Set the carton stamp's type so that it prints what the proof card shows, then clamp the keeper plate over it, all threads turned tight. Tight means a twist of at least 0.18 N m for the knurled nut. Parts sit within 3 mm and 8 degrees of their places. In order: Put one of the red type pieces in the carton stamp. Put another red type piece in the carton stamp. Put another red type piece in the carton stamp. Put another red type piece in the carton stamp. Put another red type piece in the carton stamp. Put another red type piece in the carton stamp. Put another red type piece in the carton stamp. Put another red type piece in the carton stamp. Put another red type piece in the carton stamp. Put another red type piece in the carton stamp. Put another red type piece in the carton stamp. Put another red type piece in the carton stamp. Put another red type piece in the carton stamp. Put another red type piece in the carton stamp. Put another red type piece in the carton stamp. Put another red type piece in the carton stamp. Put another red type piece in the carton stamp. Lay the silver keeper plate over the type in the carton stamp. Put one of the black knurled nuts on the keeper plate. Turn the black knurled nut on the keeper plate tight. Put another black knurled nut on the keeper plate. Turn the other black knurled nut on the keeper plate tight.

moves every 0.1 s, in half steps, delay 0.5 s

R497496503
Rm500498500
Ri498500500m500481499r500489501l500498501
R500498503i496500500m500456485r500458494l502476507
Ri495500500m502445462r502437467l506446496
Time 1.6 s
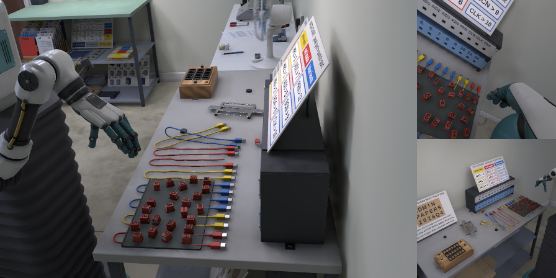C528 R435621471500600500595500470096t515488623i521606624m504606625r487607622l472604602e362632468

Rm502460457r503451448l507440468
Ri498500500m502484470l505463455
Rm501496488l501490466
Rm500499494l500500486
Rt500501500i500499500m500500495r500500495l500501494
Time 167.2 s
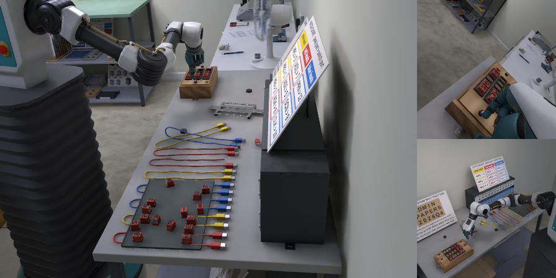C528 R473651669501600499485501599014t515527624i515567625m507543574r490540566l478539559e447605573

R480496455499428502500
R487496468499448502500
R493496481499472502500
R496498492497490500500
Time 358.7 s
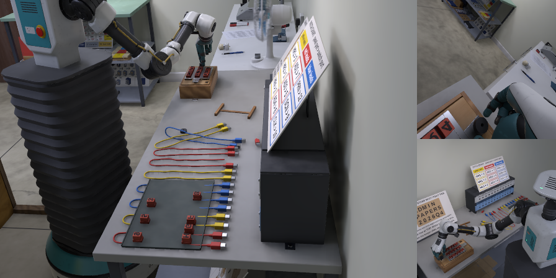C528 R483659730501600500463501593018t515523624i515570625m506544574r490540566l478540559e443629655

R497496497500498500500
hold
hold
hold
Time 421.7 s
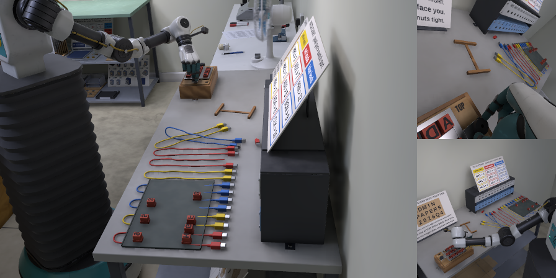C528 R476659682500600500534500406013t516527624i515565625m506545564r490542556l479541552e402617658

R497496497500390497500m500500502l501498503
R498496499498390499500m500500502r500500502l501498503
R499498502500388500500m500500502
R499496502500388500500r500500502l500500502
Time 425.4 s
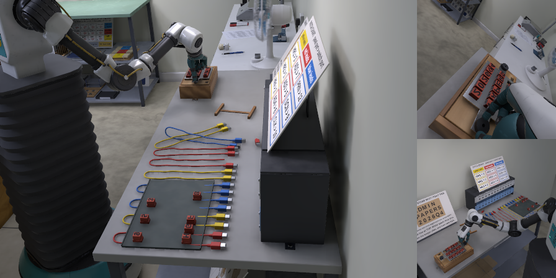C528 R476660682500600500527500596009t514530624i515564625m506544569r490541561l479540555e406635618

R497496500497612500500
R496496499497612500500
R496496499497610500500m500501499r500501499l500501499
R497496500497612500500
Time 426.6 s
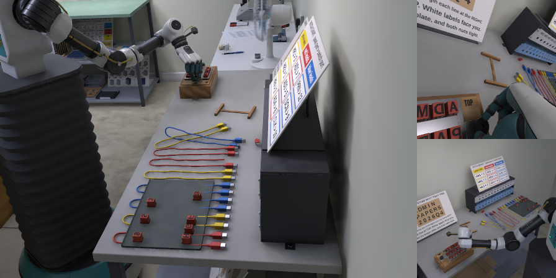C528 R476660682500600500559501419010t516529624i515563625m507545563r490542556l478542551e398623654

R496492499t500507498i501493498
R497490500500496500500t499500500i500499500
R497490500500478500500t500498500i500502500
R497492500500454500500t500496500i500504500
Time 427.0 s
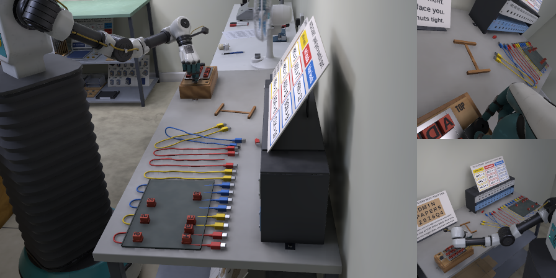C528 R476660682500600500531500405010t516529624i515563625m507545563r490542556l478542551e403615658

R496496499500424500500t500495500i500506500m500500502r500499502l500499501
R497498500501402498500m500497504r500497503l501497503
R497498500501392498500t500498500m500498507r500499506l500499504
R497496500500390500500m500499507r500499504l500499503
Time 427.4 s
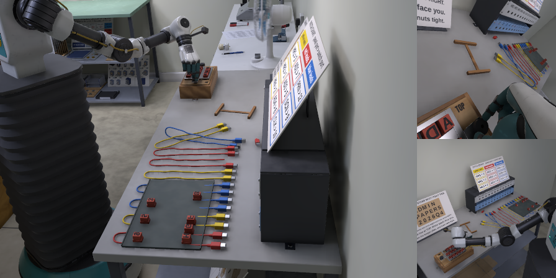C528 R476659682500600500536500407012t515528624i515564626m507545563r490542556l478542551e402616658

R498496499498390499500m500500506r500500503l500501504
R498496499500390497500m499501504r500500502l501499504
R497496500501388498500m499500502r500500502l501499504
R497496500500388500500m500501502r500500502
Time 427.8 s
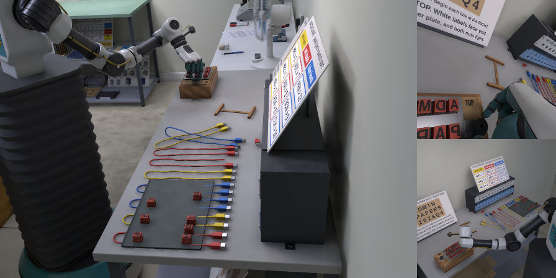C528 R476659682499600501584501446018t515523624i515570626m507543567r490540560l478540554e393631649

R497498500500390500500r500500502
R497498500502390501500r500500502
R497496500502388501500
R497494500502388501500
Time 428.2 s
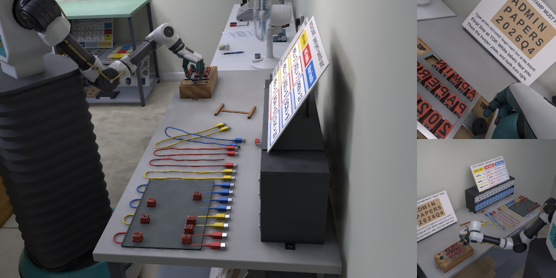C528 R476659682500600500599500510019t515523624i515571626m506543573r490540563l479539558e390638639

R497496500502388501500
R497496500500390503500
R497496500500390503500
R497496500500392503500
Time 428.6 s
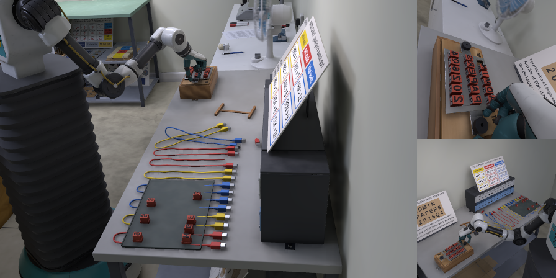C528 R476659682501600499556501583019t515523624i515571626m507544574r490540566l479539560e402638621

R497496500502410501500
R496498499502434501500
R496500499500464500500
R497496497500486500500
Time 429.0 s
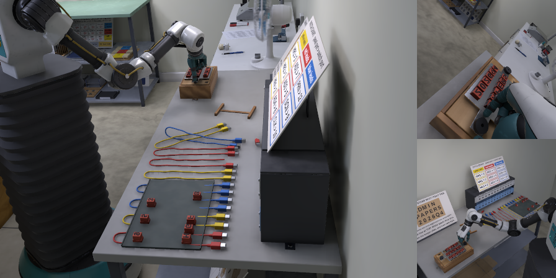C528 R476659682501600499481501598019t515523624i515571626m507544574r490540566l479539560e416627622

hold
R496496499
hold
Rt500505500i500494500
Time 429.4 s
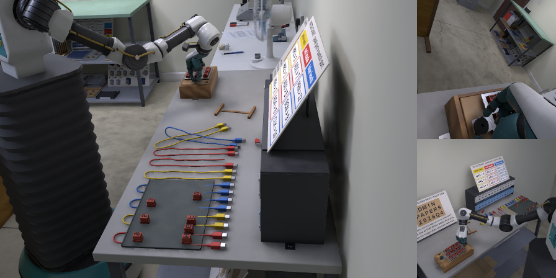C528 R476659682500600500439500579019t515523624i515571626m507544574r490540566l479539560e422616631

hold
Ri500493500
R496496499500502500500t500504500i500498499
Rt500499500i500497499
Rt500505499i501492498m500500499r500500499l500500499
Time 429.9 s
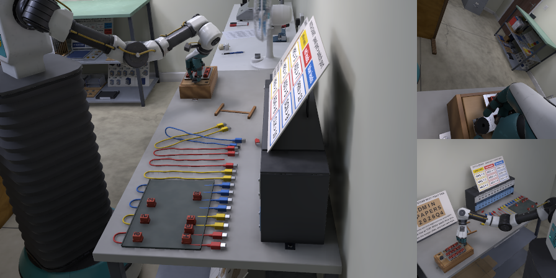C528 R476659682500600500437500577019t515523624i515570626m507544574r490540566l479539560e423614632

R498498499500512500500t501510497i502487497m500500497r500500497l500500498
R497496500500534500500t501514496i502484495l501500497
R498496499498562499500m500500497r500500497
R497496497498586499500m500500497r500500497l501501497
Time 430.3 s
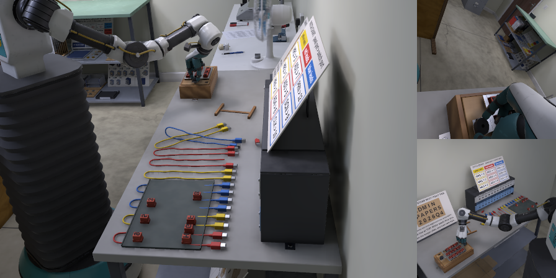C528 R476659682500600500437500578013t515527625i515566626m507544574r490540566l479539560e422615632

R497496497500604500500m500500497r500500497
R497496497501610498500t503512497m500500497r500500497l500500498
R498496499501612498500t504512497m500500497r500500497l500500498
R498496499500612500500
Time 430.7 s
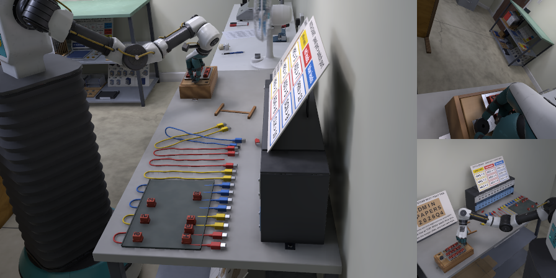C528 R476660682500600500450500587011t515528624i515564625m507544572r490540563l479539557e419621627

R498496499500612500500t504512497m500500497r500501498l500501498
R496496499498610499500
R496496499498610499500m500500497
R496496499498612499500m500501498r499501499l500501499
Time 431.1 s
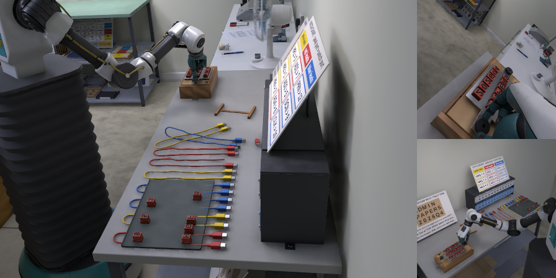C528 R476660682500600499509501600010t513529624i515564625m507544569r490540560l479540555e411631618

R496496499497612500500
R496496499497612500500
R496496499496612499500r500502499l500501499
R496496499496612499500
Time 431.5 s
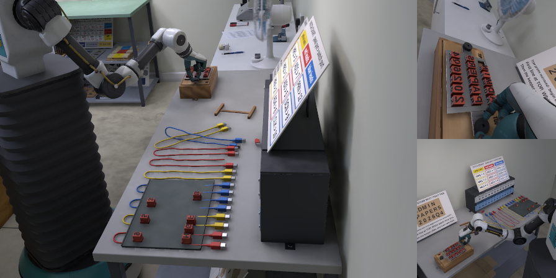C528 R476660682499600501582500557010t515529624i515564625m507544565r491541557l479540552e394640628

R496496502497610500500t501511497i502487496
R497496500499612502500t501512497i502485496
R496496499499600502500
R496496499498578499500
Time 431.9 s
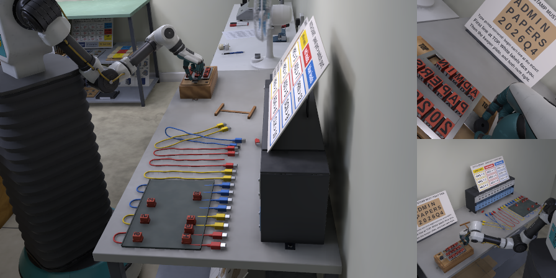C528 R476660682499600502599501483010t516529624i515564625m507545563r490541557l478541551e390635643

R496496499498550499500i502486496
R496494499500524500500t502509498i502491498
Rt502505499i501494499
Rt501505499m500499501r500500501l501499501
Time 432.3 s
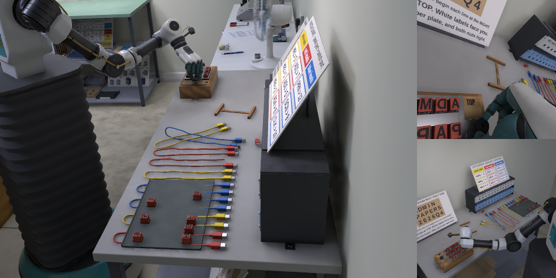C528 R476660682500600501566501425010t515529624i515564625m507545563r490543556l478542551e396625653

hold
Rt500504499i500495499
R497494500t500502500i500498500m500501500l500501500
R497492500500496500500t500499500i500501500m500501499r500500499
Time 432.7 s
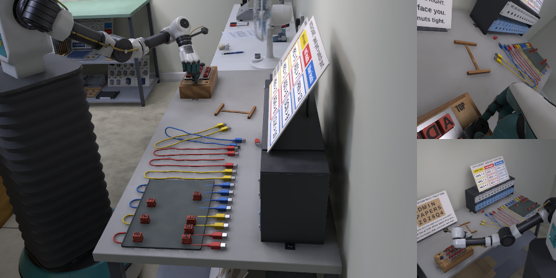C528 R476660682500600500531500405011t516528624i516564626m507545563r490543556l478542551e403615658

R497492500500478500500t500497500i500503500l500501499
R497494500500454500500t500495500i500505500
R496496502500424500500t500495500i500506499m500498503r500499504l500499501
R497496500501402498500t500498500i500504499m499499506l501497504
R496496499501392498500m499500506r500497505l501498506
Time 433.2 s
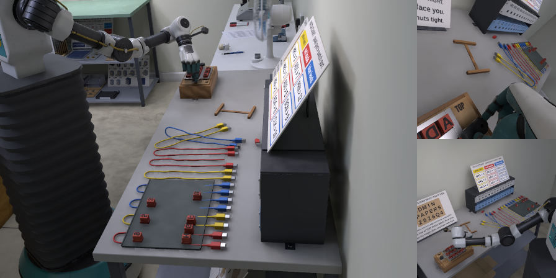C528 R476659682500600500532500405013t516527625i515565626m507545563r490543557l478542551e403615658

R497496497500390500500m500500506r500499505l500499503
R498496499498390499500i500499500m500500502r500499505l500500502
R500496500500388497500m500500502r500501503l500500502
R497498500501390498500m500500502r500500502
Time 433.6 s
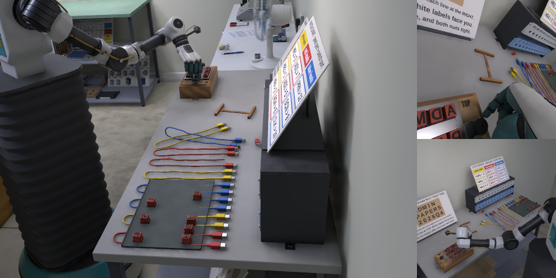C528 R476659682499600500572501430020t516522625i515571625m507544566r490542559l478541552e395627652

R497498500500390500500m500499503l500500502
R497496500500388500500m500500502
R497496500502388501500m500500502
R497496500502388501500
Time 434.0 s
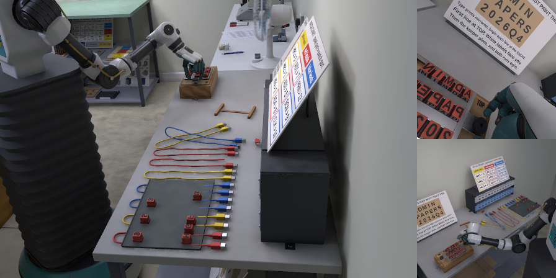C528 R476659682499600500600501491020t516523624i515571625m506544571r490540564l478540556e390636643

R497496500502390501500l501499501
R497496500502390501500
R497496500500390503500
R497494500500390503500
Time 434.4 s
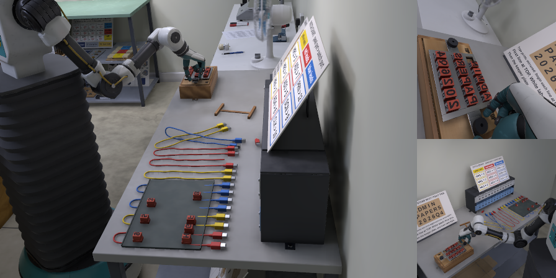C528 R476659682500600499577500564019t516523625i515570625m506543573r490540566l478540559e395640628

R497494500500392503500
R497498500502410501500
R497500500502434501500
R496500499500464500500
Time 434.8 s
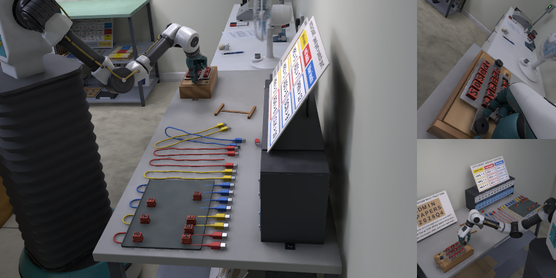C528 R476659682501600499501501600019t516523624i515570625m506543574r490540566l479539560e412630619

R496496499500486500500
hold
hold
R497496497t500505500i500496500
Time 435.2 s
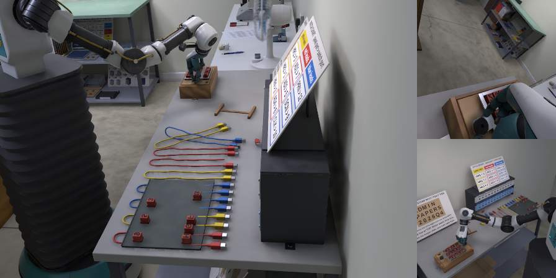C528 R476660682500600500442500581019t516523624i515570625m506543574r490540566l479539560e422616631

R498494499
Rt500505500i500496500
R497496500500502500500t500505500i500495500
Rt499504500
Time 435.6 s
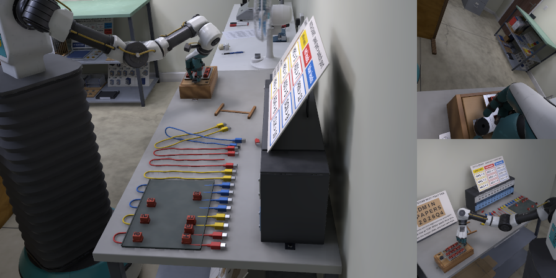C528 R476660682500600500436500577019t516523624i515570625m506543574r490540566l479539560e422614632

R496496499498506499500t500501500i500499500
R496496499498522499500t500506498i500494498m500500499r500500499l500500499
R498498499500546500500t501511496i501489496m500500497r500500497l500500497
R498498499500574500500t502514496i502486496
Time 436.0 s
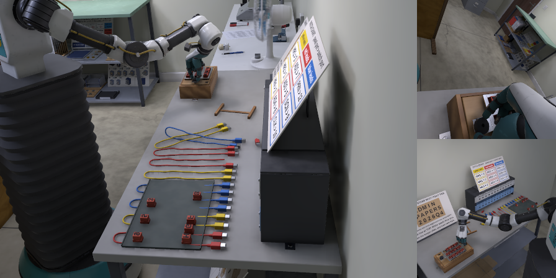C528 R476659682500600500437500577012t516528625i515567625m506543574r490540566l479539560e423614632

R498496499500596500500i502487496m500500497r500500497l501500497
R496496499500608500500i502486496m500500497r500500497l501501497
R496496499501610498500m500500497
R497496500501612498500m500500497r500500497l500500498
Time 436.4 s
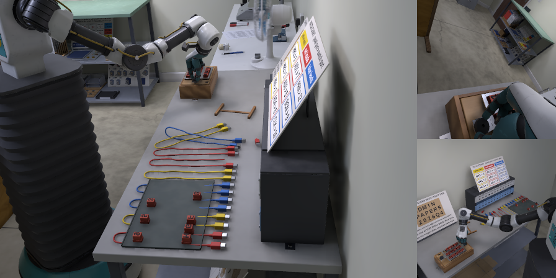C528 R476660682500600500450501587010t515529624i515565625m506543573r490540565l479539558e420619628

R497496500500610500500m500500497r500500497l500500498
R497496500500612500500
R497496500498612499500m500500497r499501498l500501498
R498496499498610499500
